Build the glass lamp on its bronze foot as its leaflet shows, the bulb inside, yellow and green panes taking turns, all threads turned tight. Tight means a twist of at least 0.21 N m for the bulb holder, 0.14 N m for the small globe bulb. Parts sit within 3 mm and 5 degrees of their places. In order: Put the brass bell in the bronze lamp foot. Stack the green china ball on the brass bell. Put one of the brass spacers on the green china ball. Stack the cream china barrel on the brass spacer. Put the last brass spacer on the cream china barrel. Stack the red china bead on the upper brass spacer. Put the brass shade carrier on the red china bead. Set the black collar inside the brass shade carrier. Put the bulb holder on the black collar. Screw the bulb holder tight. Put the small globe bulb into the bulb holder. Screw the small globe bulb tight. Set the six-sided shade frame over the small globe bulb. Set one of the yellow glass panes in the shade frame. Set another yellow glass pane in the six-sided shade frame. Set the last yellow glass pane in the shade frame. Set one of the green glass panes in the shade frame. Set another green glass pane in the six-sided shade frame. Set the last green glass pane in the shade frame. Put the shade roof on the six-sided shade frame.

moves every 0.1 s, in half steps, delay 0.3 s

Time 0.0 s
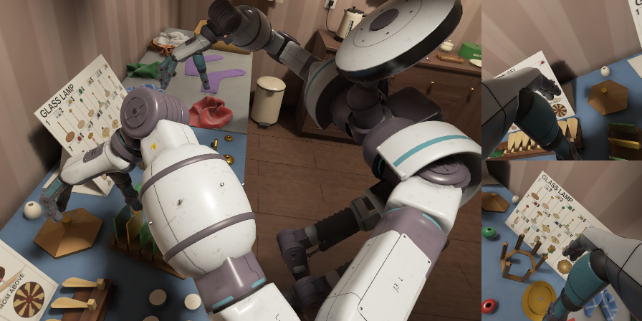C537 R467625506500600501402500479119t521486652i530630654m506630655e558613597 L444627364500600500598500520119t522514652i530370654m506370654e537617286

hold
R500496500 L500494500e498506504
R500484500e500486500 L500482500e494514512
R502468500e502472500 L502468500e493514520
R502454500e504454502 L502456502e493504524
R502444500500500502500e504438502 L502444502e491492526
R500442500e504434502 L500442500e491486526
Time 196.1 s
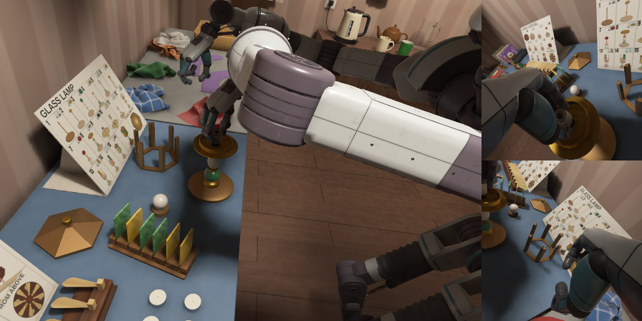C537 R474632524504600497425501434016t524533634i525583636m509554593e597601551 L499630447500600500563500577025t522463653i534418655m509418654e521554358

L498498499502600499500t503476492i499513496m500511496e495488406
L498498499502610501500t503474491i498514496m500512496
L498498499502610501500e500504379
L496498501502610499500t504473491e506500386
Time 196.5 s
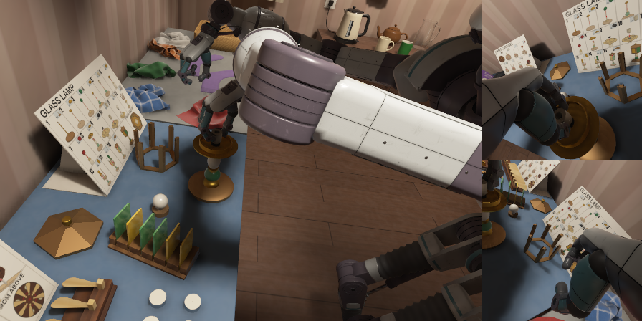C537 R474631524504600497425501434016t524533634i525583636m509554593e597601551 L499631447500600499589500545022t521462652i534419654m509419653e521548351

L496498501502608499500
L498498501504600499500e511514403
L496498501504592499500
L497498503504584499500e508508443
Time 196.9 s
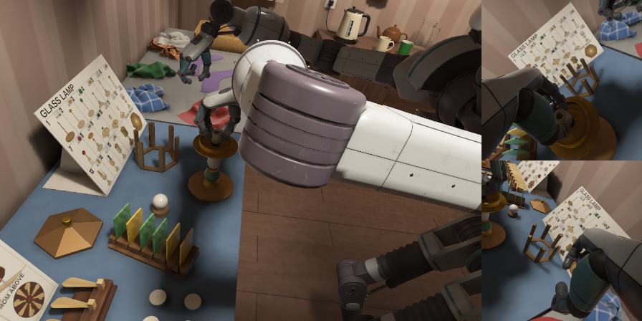C537 R473631524504600497425501434016t524533634i525583636m509554593e597601551 L499631447500600498596500471022t520463653i533421654m509420654e521547330

L497498503503574497500
L497498503503566497500
L497498503503562497500
L499498504504562499500
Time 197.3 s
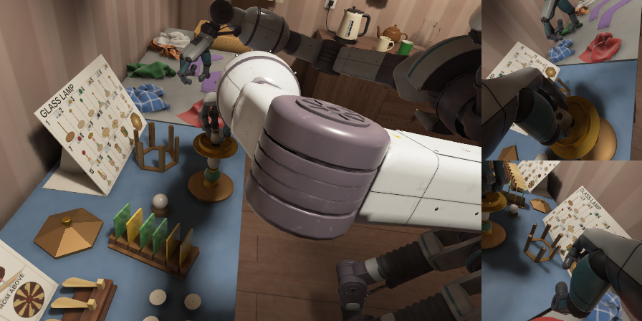C537 R473631524504600497425501434016t524533634i525583636m509554593e597601551 L499631447499600498560499420022t521463653i533421654m509421654e522549315

L499498504502562499500
L499498504501562498500
L499498504501558498500t500472490m500509496e491558517
L501498504501556498500
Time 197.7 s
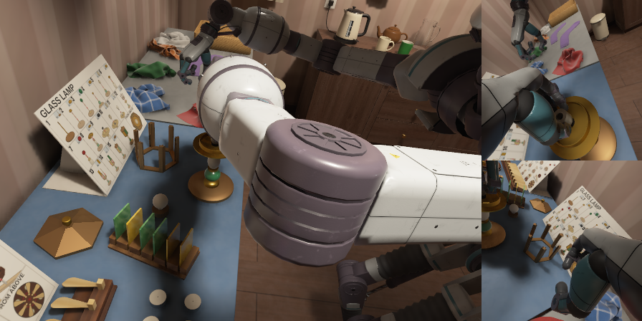C537 R473631524504600497425502434016t524533634i525583636m509554593e597601551 L499631447499600500520500402022t522463653i533420654m509421653e523554311

L502500506499556498500
L502500506499556498500
L502500506499556498500e492536544
L504500505499556498500
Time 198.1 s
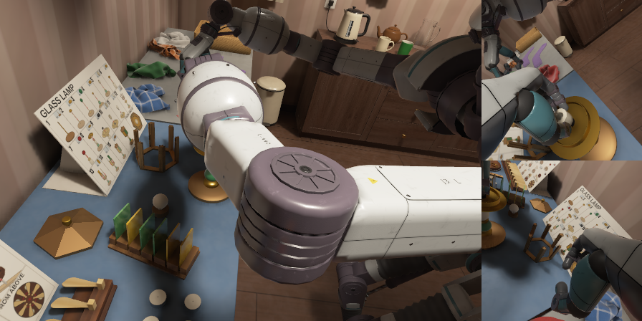C537 R473632524504600497425502434016t524533634i525583636m509554593e597601551 L499631447499600500481500402022t523463653i533420654m509421653e521565313

L503500503499554498500
L503500503499540498500t498472490i499513496
hold
Lt496472490
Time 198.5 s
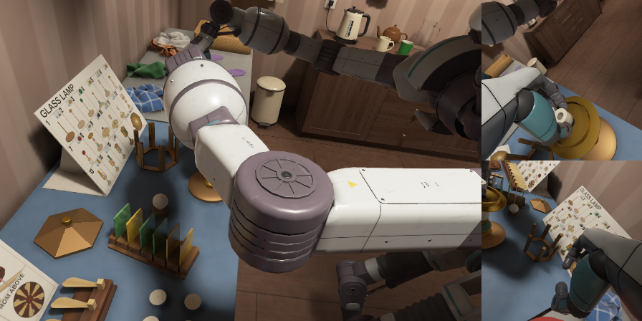C537 R473631524504600497425502434016t524533634i525583636m509554593e597601551 L498631447499600500445500416022t524463653i533420654m509422653e519573321

L505500503
hold
L505500503500508500500e498494509
L505500503500522500500t495473490m500508497
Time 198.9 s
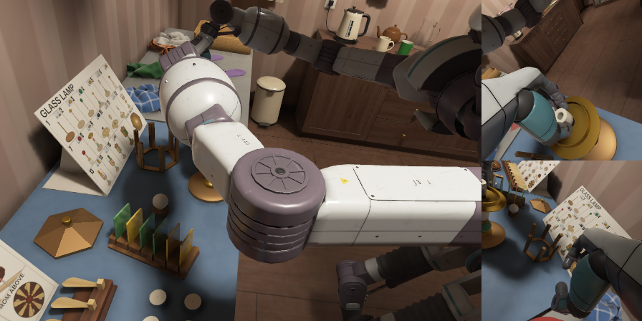C537 R473631524504600497425502434016t524533634i525583636m509554593e597601551 L498631447500600500436500423022t524463653i534420654m509422653e519576326

L505500503500536500500
L505500503499542498500
L505500503499544498500e496502556
L505500503498544499500
L505500503498538501500t493473490
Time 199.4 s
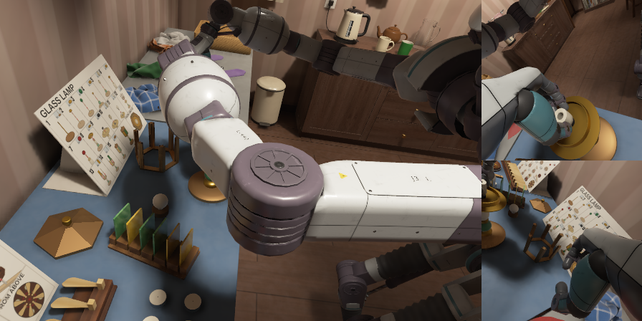C537 R473631524504600497425502434016t524533634i525583636m509554593e597601551 L498631447499600501427500432022t524463653i534420654m509422653e518576329

L505500503498524499500
hold
hold
Lt494477492i498511497m500507497
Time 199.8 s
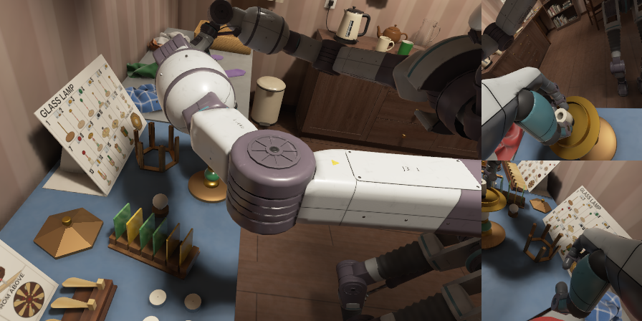C537 R473632524505600497425502434016t524533634i525583636m509554593e597601551 L498631447499600501411500454021t526463653i534420654m508422653e518576338

L505500503500504500500t496490497i499504499m500503499
Lt500501500i500499500m501500500
Lm500499500
Lt499500500i500499500
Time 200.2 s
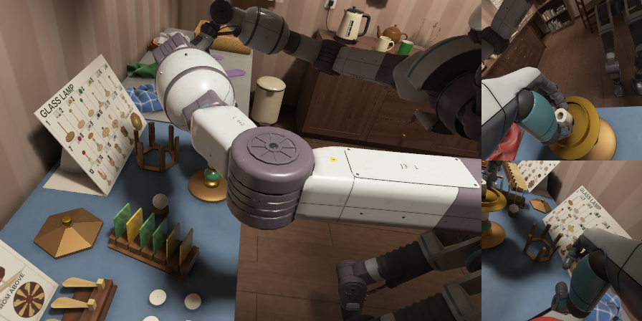C537 R473632524504600497425502434016t524533634i525583636m509554593e597601551 L498631447500600500410500457021t526463653i534420654m508422653e518576340

L502500501t499499500i500499500m500498500
Lt499500499i500497500m500497500
Lt497505499i500494500m500494500
Lt495510499i500491500m500490500
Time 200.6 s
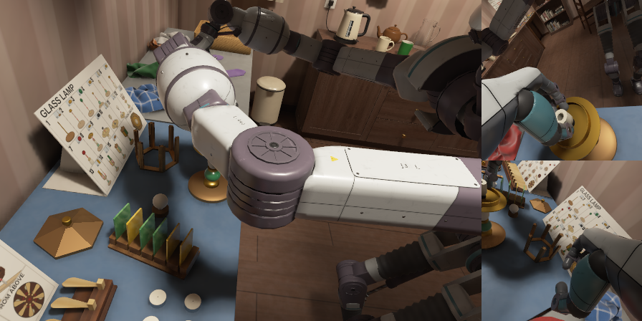C537 R473631524504600497425501434016t524533634i525583636m509554593e597601551 L499630447500600500409500459026t527466653i534419654m508421653e518576340

Lt494514500i500489500m501488501
Lt497510500i500491500m501490501
Lt499505501
Lm500497500
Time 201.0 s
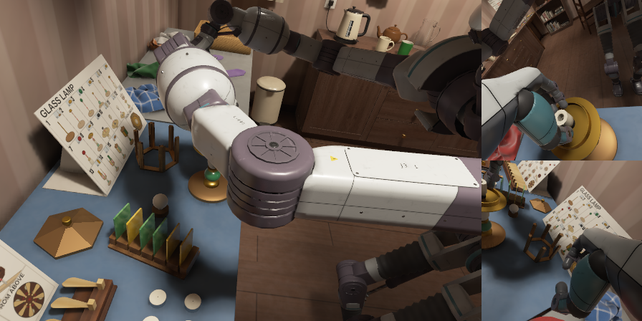C537 R473632524504600497425501434016t524533634i525583636m509554593e597601551 L499630447500600500409500459042t523473653i534411654m508412653e518576340

hold
Lt500499500
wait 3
L500498500
L500482500
L499462498500498500500
L488442489500484500500e499466477
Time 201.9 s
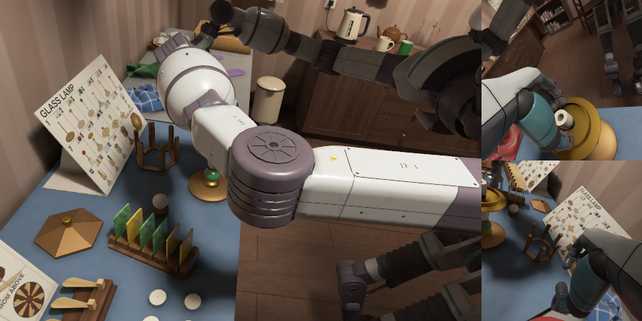C537 R473631524504600497425501434016t524533634i525583636m509554593e597601551 L499630447500600500409500459056t521480653i534404654m509404654e518576340

L474436474500464500500e500460450
L450448452500442500500e504466415
L430470433500428500500e510480393
L418488422502420499500e515486383
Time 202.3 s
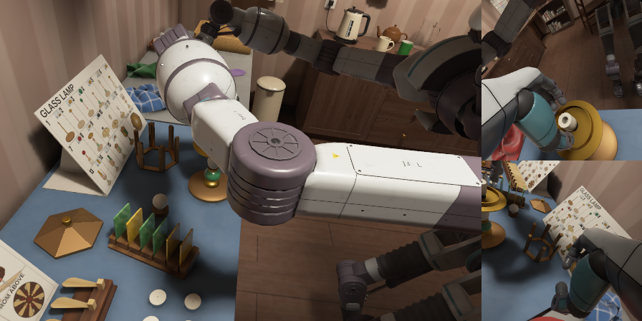C537 R473632524504600497425501434016t524533634i525583636m509554593e597601551 L498624447500600500411500455056t521480653i534404654m509404654e518573339

L416500421502418499500e520490385
L422516427502416499500e524490393
L428532434502416501500e527488402
L439552443501416502500e528490412
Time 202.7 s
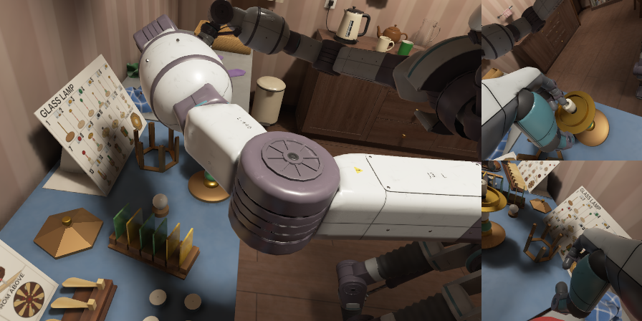C537 R473631524504600497425501434016t524533634i525583636m509554593e597601551 L486616435500600499440499420056t521480653i534404654m509404654e520567320

L447570449501418502500e526488427
L459586460501422502500e521486446
L466586468503428503500e514482464
L473592473501432504500
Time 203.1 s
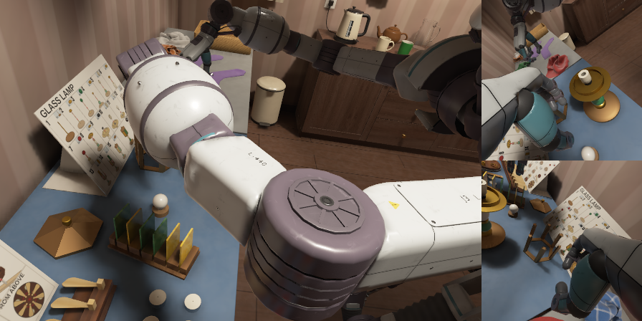C537 R473631524504600497425501434016t524533634i525583636m509554593e597601551 L471622422500600499494499400056t521480653i534404654m509404654e524565301

L476588476501434502500e503504491
L477584478501436502500e502544491
L479576479501444502500e502572491
L482564482501456504500e501562496
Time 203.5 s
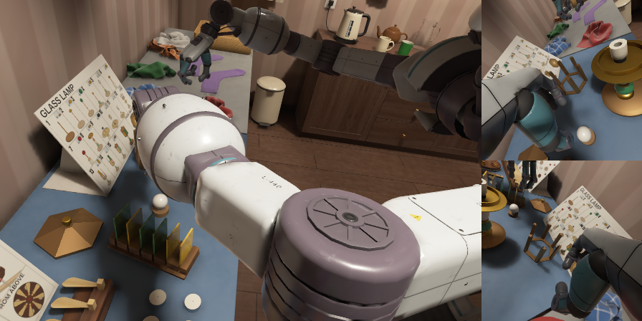C537 R473632524505600497425502434016t524533634i525583636m509554593e597601551 L464639415501600500544499410056t521480653i534404654m509404654e527562294

L488536489499474504500e500532500
hold
hold
L501502502500500500500
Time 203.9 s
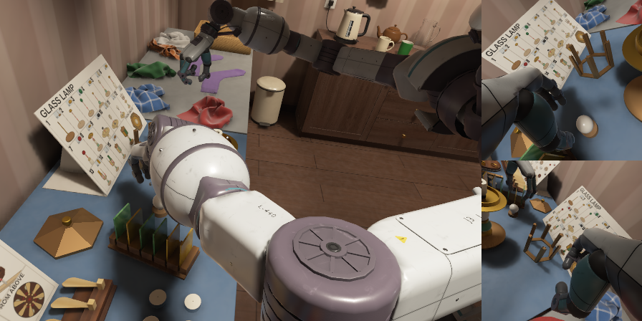C537 R473631524504600497425501434016t524533634i525583636m509554593e597601551 L459653411501600501575500434056t521480653i534404654m509404654e528572293

L500502500
hold
L505506503
L516520512
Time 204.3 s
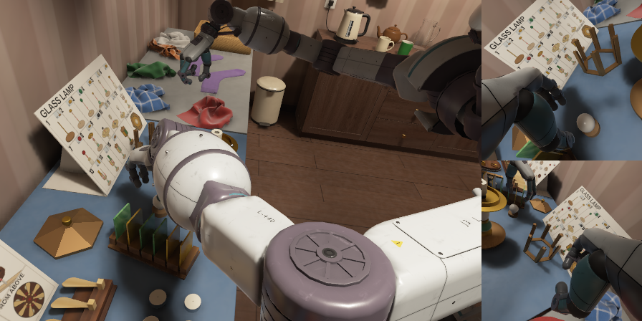C537 R474631524504600497425501434016t524533634i525583636m509554593e597601551 L459655411500600500578500437056t521480653i534404654m509404654e527573293

L525534522
L526542524
L520540519
L514540511e497518511
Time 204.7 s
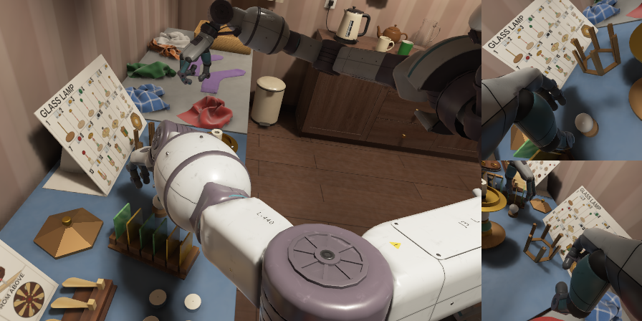C537 R473631524504600497425501434016t524533634i525583636m509554593e597601551 L460657411500600500578500437056t521480653i534404654m509404654e527574293

L506534505
L501532502
L502526499
L500514500
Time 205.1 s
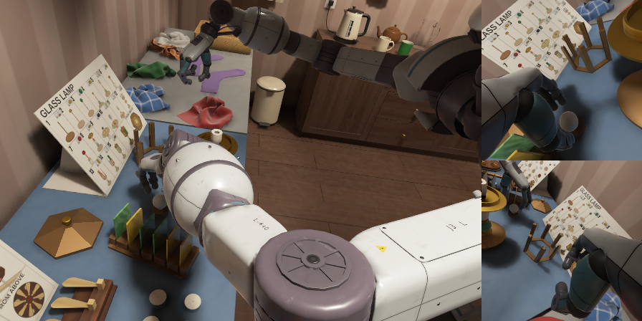C537 R473632524504600497425502434016t524533634i525583636m509554593e597601551 L464665415500600500578500437056t521480653i534404654m509404654e527579295

hold
hold
hold
Lt500497500i500503500m500503500
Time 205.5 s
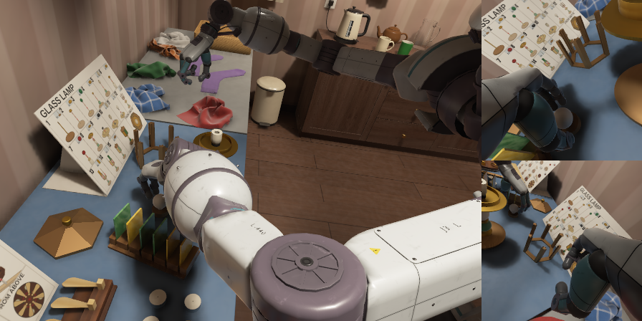C537 R473632524504600497425502434016t524533634i525583636m509554593e597601551 L465670415500600500578500437056t521480653i534404654m509404654e527582296

Lt500495500i500505500m500505500
Lt500495500
Lt500495500i500505500m500505500
Lt500496500i500504500m500505500
Lt500496500i500504500m500505500
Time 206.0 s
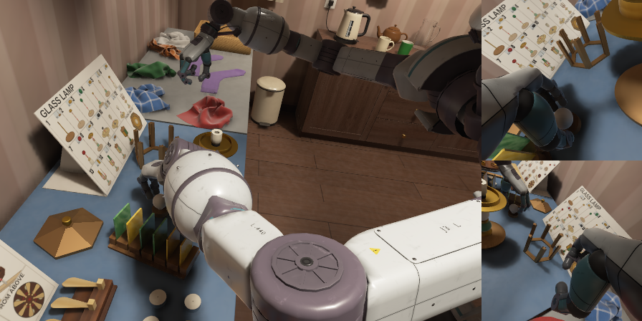C537 R473631524504600497425501434016t524533634i525583636m509554593e597601551 L464670415500600500578500437050t521477653i534407654m509407654e527582296

Lt500496500i500504500m500505500
Lt500495500i500504500m500505500
Lt500495500i500504500m500505500
Lt500500499i500504500m500499500
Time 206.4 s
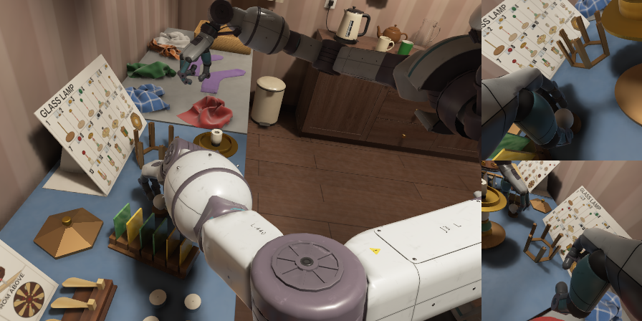C537 R473631524504600497425501434016t524533634i525583636m509554593e597601551 L464670415500600500578500437039t521472653i534412654m509413654e527582296

Lt500495499i499501500m500502499
Lt501489497i499503499m500505498
Lt501488498
hold
Li500504499
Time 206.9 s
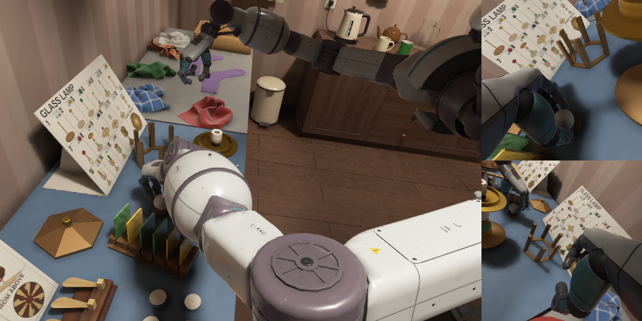C537 R473631524504600497425501434016t524533634i525583636m509554593e597601551 L464670415500600500578500437036t521471653i534416655m509415655e527582296

hold
hold
L500482500
L502464499500498500500
L505448503500488500500i499505499m499506498e498470499
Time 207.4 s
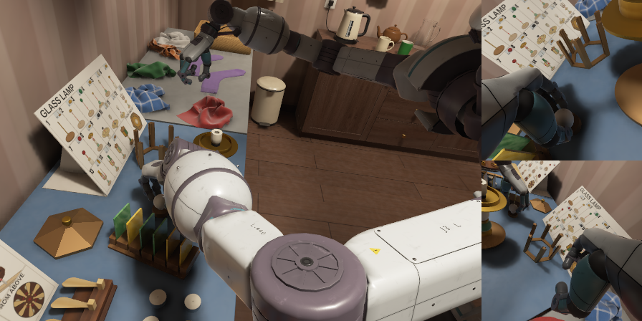C537 R473631524504600497425501434016t524533634i525583636m509554593e597601551 L464670415500600500578500437034t522469653i534415654m509415654e527582296

L512446507500480500500
L518438511498470501500t500489498
L519430513498464499500t501488498i499506499m500507498
L521426515499462498500t501486497e490464524
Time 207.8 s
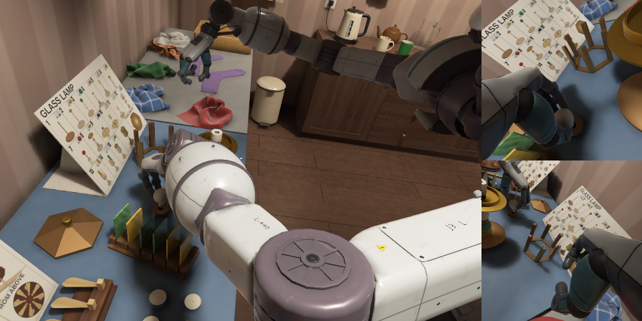C537 R473631524504600497425501434016t524533634i525583636m509554593e597601551 L465663416500600501581500441034t522469653i534415654m509415654e527579295

L521428515500462500500e490460524
L523426514498462501500e490458528
L525430515498460499500e489462533
L526430517498460499500e489460539
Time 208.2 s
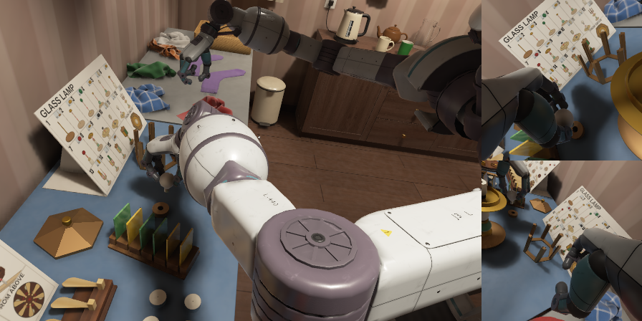C537 R473631524504600497425501434016t524533634i525583636m509554593e597601551 L469649418500600501593500463033t522469653i534415655m509416654e526573297

L528436519498460501500e488464543
L533440521498462501500e488464550
L538448522498462499500e487470556
L539446526498462499500e489466560
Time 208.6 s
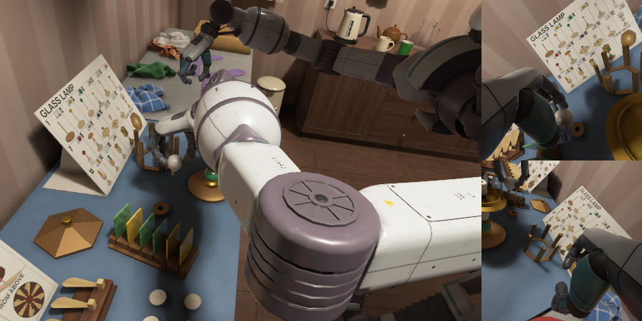C537 R473631524504600497425502434016t524533634i525583636m509554593e597601551 L474635421500600501599500489033t522469653i534415655m509415654e524566303

L544456529498460499500e488472566
L549460531498460499500e489478568
L554466534498460499500e491476574
L559470537498462499500e496450578
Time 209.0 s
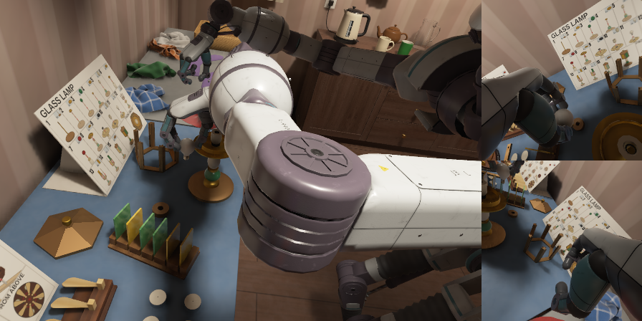C537 R473631524504600497425502434016t524533634i525583636m509554593e597601551 L482624425500600501599500516033t522469653i534415655m509415654e521560313

Re500500500 L562474540498462499500e504424584
L564476539498462499500e511412586
L563476538498462499500e517412587
L553480532498468499500e520422575
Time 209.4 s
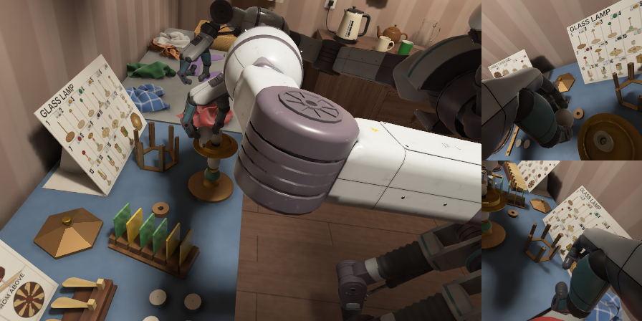C537 R473632524505600497425502434016t524533634i525583636m509554593e597601551 L492617431499600501591500542033t522469653i534415655m509415654e520553326

L540484523499474498500e521436563
L522492512e514460533
L507498504499494498500
L500500500t500487497i499507498
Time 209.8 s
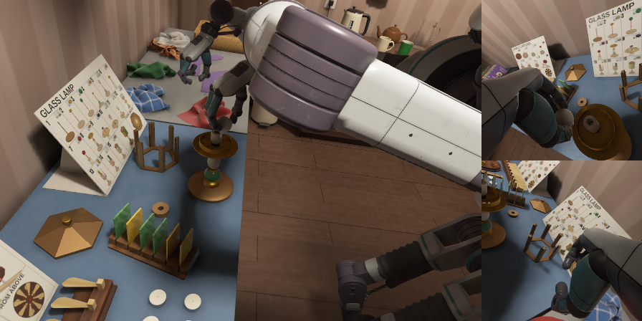C537 R474631524504600497425501434016t524533634i525583636m509554593e597601551 L504613438499600500578501563033t522469653i534415655m509415654e523537342

hold
hold
L484502517501500498500t500489498i500505499m500506498
L470504532503500497500t500491498i500504499m500505498
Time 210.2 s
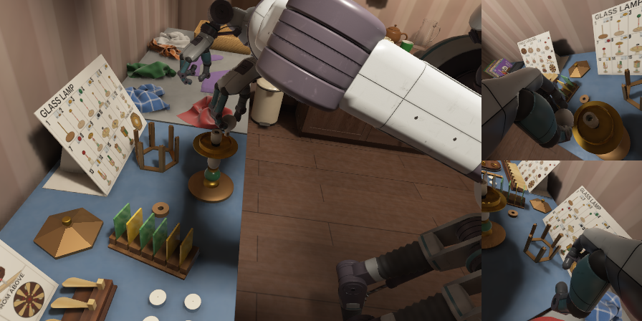C537 R473632524504600497425502434016t524533634i525583636m509554593e597601551 L506613439500600500575500566033t521469653i534415654m509415654e525532347

L463508538505500496500
L468510532t500490498i499505499m500506498
L481514520t500488497m500507498
L492518509t501486497i499506499
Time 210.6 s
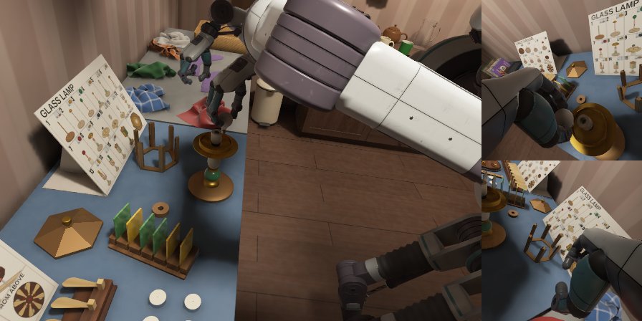C537 R474631524504600497425502434016t524533634i525583636m509554593e597601551 L502613443502600501575498566033t521469653i534415654m509415654e524533349

L500522500
L500520500
L500514500
hold
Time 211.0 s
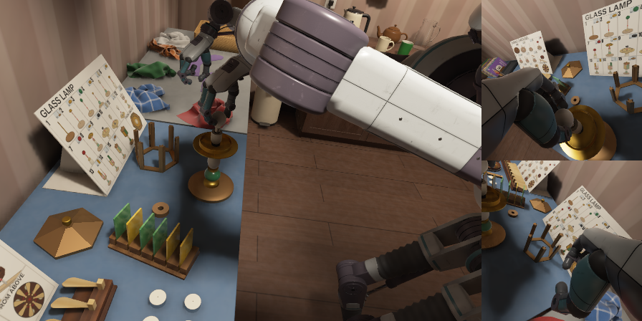C537 R473631524504600497425501434016t524533634i525583636m509554593e597601551 L499616447502600502575497566033t521469653i534415654m509415654e524536353

hold
L500506500502530499500e500490473
L500506500502562499500
L500504500502592499500e498490417
L498506501502610499500
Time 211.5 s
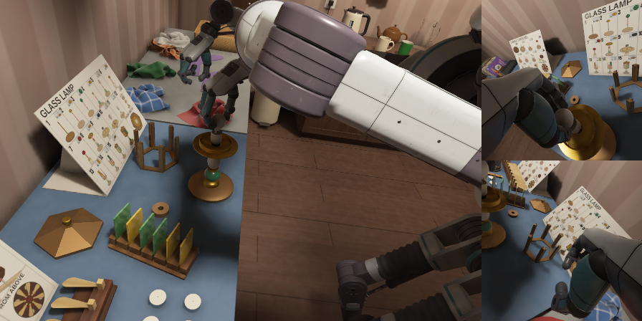C537 R474631524504600497425501434016t524533634i525583636m509554593e597601551 L499618447502600503575497566033t521469653i534415654m509415654e523538353

L500506500502620499500e500512381
L499506498502620499500
L499506498502610499500e504530394
L498506499504602499500e510510420
